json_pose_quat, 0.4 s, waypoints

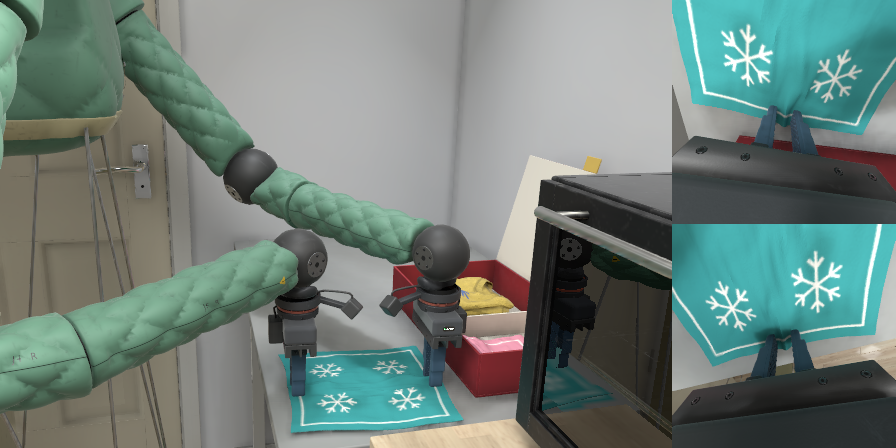R 408 -246 14, -1 0 -100, -16 -99 0, 21. L 627 -280 14, -1 0 -100, 15 99 0, 21. Base. Camera 199 -1071 506, 30 92 -26, 95 -31 1
{"right": {"position": [0.408, -0.246, 0.014], "rotation": [0.001, -0.997, 0.081, 0.003], "gripper": 0.021}, "left": {"position": [0.627, -0.280, 0.014], "rotation": [0.003, -0.077, -0.997, 0.000], "gripper": 0.021}, "base": [0.000, 0.000, 0.000]}

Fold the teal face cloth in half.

{"right": {"position": [0.407, -0.246, 0.012], "rotation": [-0.001, -0.997, 0.081, 0.002], "gripper": 0.015}, "left": {"position": [0.627, -0.280, 0.012], "rotation": [-0.001, -0.077, -0.997, 0.000], "gripper": 0.015}, "base": [0.000, 0.000, -0.001]}
